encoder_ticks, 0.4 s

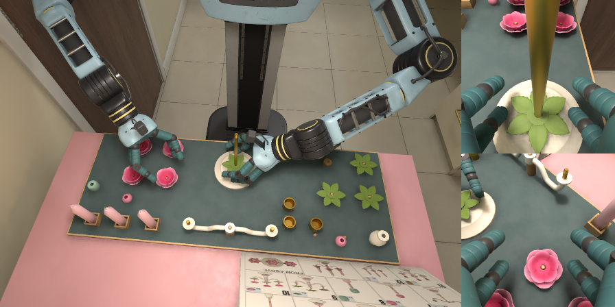R joints 61 75 -80 116 -94 32 -105, 499 -199 97, 45 54 -71, 76 -65 -1, 65, tips 19 -41 131, 19 40 131, -19 40 131, -19 -41 131. L joints 58 37 -81 94 103 -42 37, 456 -35 58, 0 -79 -62, -100 0 0, 67, tips 19 42 131, 19 -41 131, -19 -41 131, -19 41 131. Torso joints 685. Base. Camera 783 -6 696, -48 -5 -87, -9 100 -1
2742,2900,1135,3363,979,2417,858,65,19,-41,131,19,40,131,-19,40,131,-19,-41,131,2704,2467,1130,3122,3222,1575,2467,67,19,42,131,19,-41,131,-19,-41,131,-19,41,131,685,0,0,2048

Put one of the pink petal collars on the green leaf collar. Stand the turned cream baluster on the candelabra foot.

2666,2893,1152,3293,1219,2331,537,66,19,-41,131,19,40,131,-19,40,131,-19,-40,131,2716,2543,1162,3180,3253,1537,2462,66,19,39,131,19,-39,131,-19,-39,131,-19,39,131,685,0,0,2048
